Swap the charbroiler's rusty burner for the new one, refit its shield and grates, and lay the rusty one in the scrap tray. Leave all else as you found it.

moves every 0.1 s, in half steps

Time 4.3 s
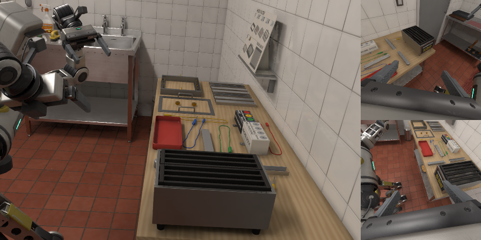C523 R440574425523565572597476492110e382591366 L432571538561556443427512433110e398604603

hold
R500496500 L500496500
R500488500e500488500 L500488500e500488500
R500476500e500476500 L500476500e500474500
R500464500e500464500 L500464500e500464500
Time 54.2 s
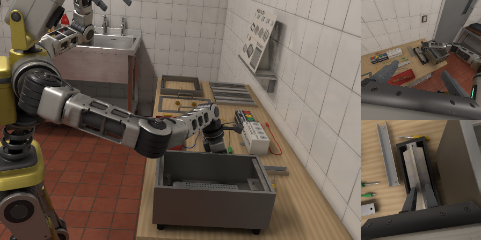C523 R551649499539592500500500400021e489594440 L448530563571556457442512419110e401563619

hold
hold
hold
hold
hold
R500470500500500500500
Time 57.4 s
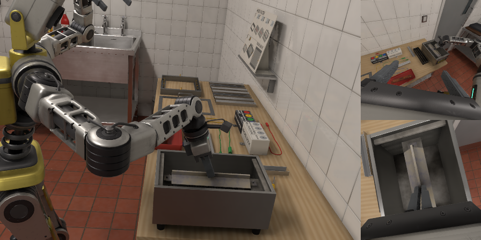C523 R532630458539592501501500400005e470582399 L448530563571556457442512419110e401563619

R500510500
hold
hold
R500504500500500500516
hold
hold
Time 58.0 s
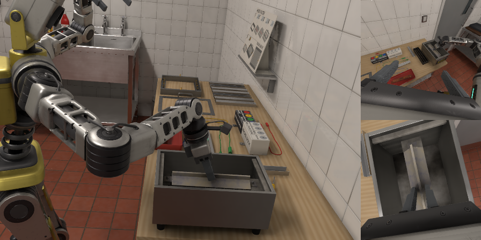C523 R533631458539592500501500400021e470582399 L448530563571556457442512419110e401563619

hold
R500494500
R500468500
R503442506500500500522e509484507
R514438534e531488532
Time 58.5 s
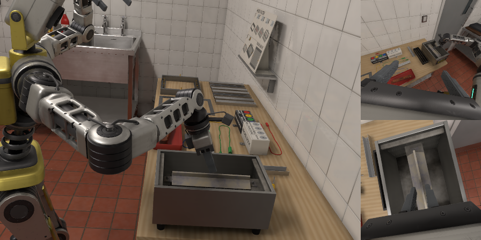C523 R533623460539592500501500400039e471581400 L448530563571556457442512419110e401563619

R529450566e552496558
R538474587e561504580
R543492596e558504587
R543502598
R543508596
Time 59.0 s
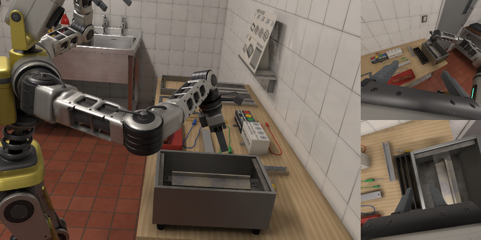C523 R544618484538592500501500400043e485581420 L448530563571556457442512419110e401563619

R540528589
R535550579
R524576553
R515594530
R507596511
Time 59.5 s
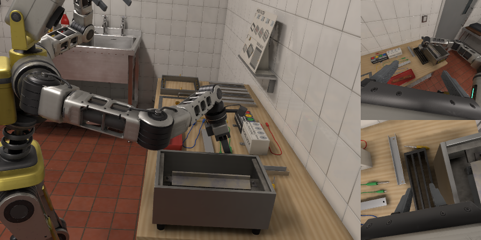C523 R551636500538592500501500400043e491587439 L448530563571556457442512419110e401563619

R502584502
R500562498
R500540498
R500524500
R498516500
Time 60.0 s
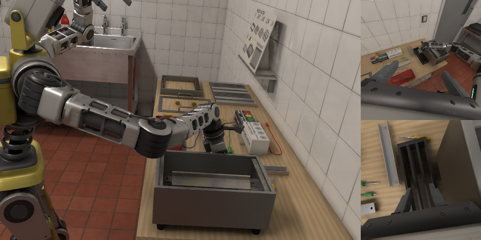C523 R551649500539592500501500400043e489594440 L448530563571556457442512419110e401563619

R498510500
R500506500
hold
hold
hold
R498512500
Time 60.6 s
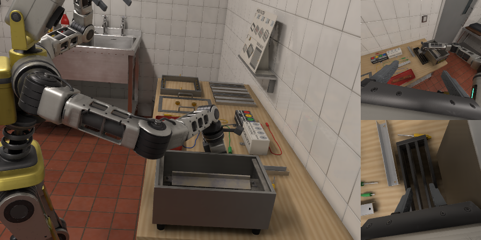C523 R551651500539592500501500400043e489594440 L448530563571556457442512419110e401563619

R498526500500502500500
R498532500
R498530500
R498518500
hold
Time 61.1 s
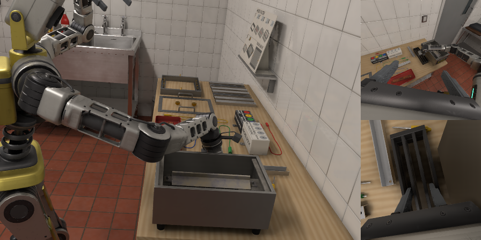C523 R550657499539592500500500400043e489597440 L448530563571556457442512419110e401563619

hold
R500500500500500500460
R500500500500500500460
R500500500500500500466
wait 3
R500470500
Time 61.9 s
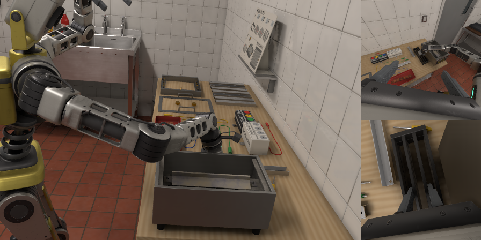C523 R550657500539592500500500400034e489597440 L448530563571556457442512419110e401563619

R500438500
R504398502
R502372504
R500370500
R499378494
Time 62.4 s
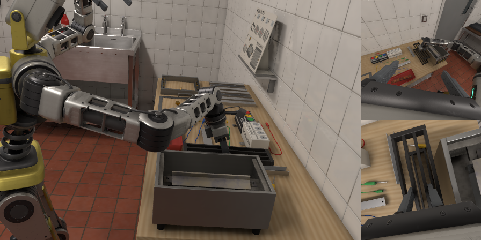C523 R550633499538593500500500400034e490588439 L449530563571556457442512419110e401563619

R493390475
R483402456
R474428429
R470454414
R467476404e464490411
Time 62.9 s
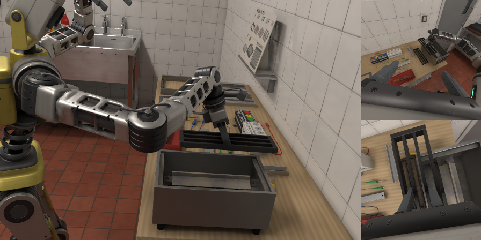C523 R544616482538592500501500400034e487581425 L449530563571556457442512419110e401563619

R465486401e456490410
R463490401e448490411
R463490401e441492417
R465490403e437488422
R467496407
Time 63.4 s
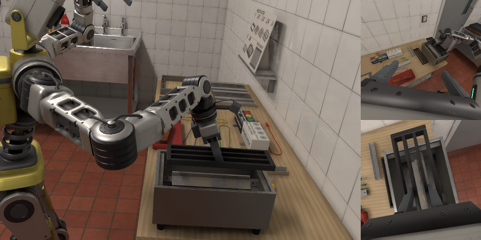C523 R535616455538592501501500400034e472579401 L449530563571556457442512419110e401563619

R474516431
R483532458
R492524483
R496502498
hold
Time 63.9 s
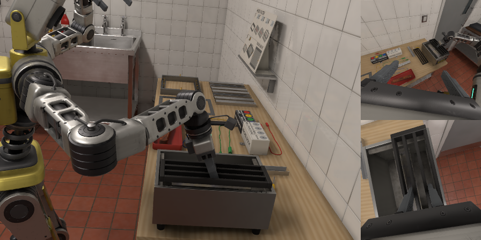C523 R532622447538592500500500400034e464578393 L449530563571556457442512419110e401563619

hold
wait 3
R498488502
hold
hold
hold
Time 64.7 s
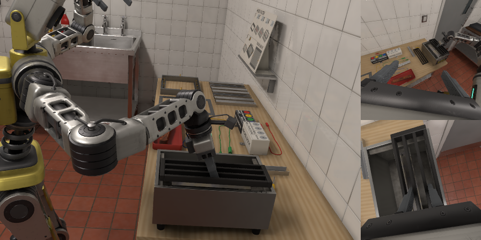C523 R532622448538592500500500400034e464578393 L449530563571556457442512419110e401563619

R500492500499500494500
R504494500499500488500
R502498500
R496504500
R492504499
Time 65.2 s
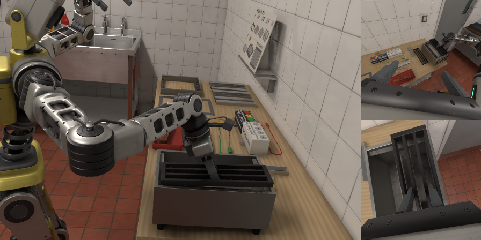C523 R533624447542591500500500400034e463578393 L449530563571556457442512419110e401563619

R488500499
R490496497500500502500
R494500497500500504500
R498502500500500504500
R500502500
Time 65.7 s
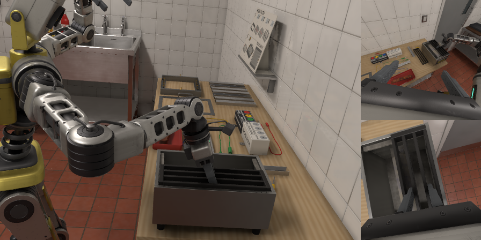C523 R532626447539592500501500400035e463578393 L449530563571556457442512419110e401563619

R500498500
hold
hold
R500504500500500500510
R500504500500500500509
hold
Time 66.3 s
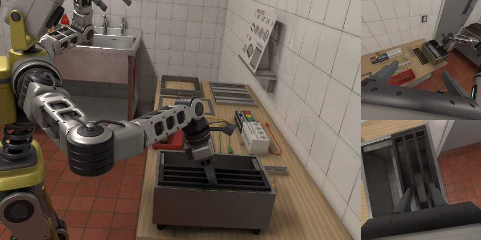C523 R532626447539592500501500400044e463578393 L448530563571555457442512419110e401563619

hold
R498498500
R500470502
R505444511
R517454546
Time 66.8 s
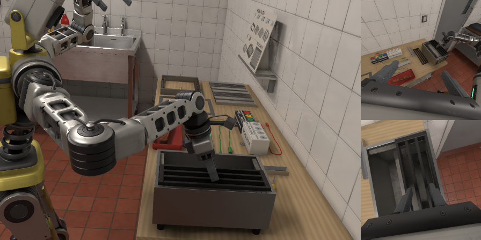C523 R533621448539592500501500400043e464578394 L448530563571556457442512419110e401563619

R529478582
R535494601e572510575
R534498603
R535500601
R534502603
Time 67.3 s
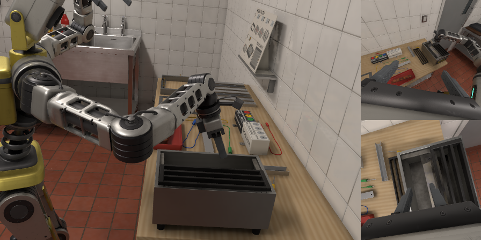C523 R541618473539592500501500400043e482581414 L448530563571556457442512419110e401563619

R535506601
R533516596
R528542584
R524570567
R515592540
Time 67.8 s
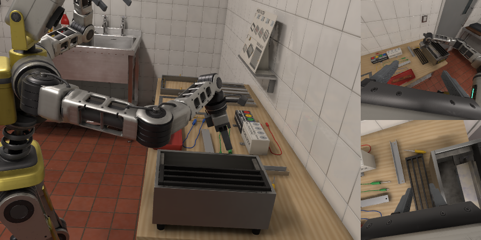C523 R550627497539592500501499400043e490585437 L448530563571556457442512419110e401563619

R506602517
R502598502
R500586498
R500564498
R500542498
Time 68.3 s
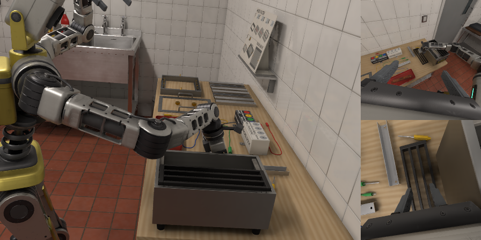C523 R551650500539592500501500400043e489595440 L448530563571556457442512419110e401563619

R500526500
R500516500
R500510500
R500506500
hold
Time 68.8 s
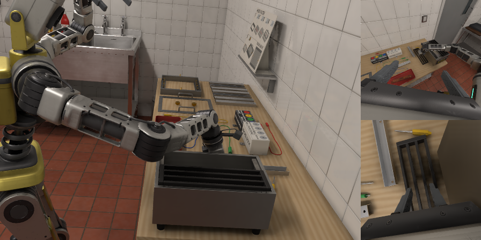C523 R551655499539592500501500400043e489596440 L448530563571556457442512419110e401563619

hold
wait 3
R500500498
hold
R500502500
hold
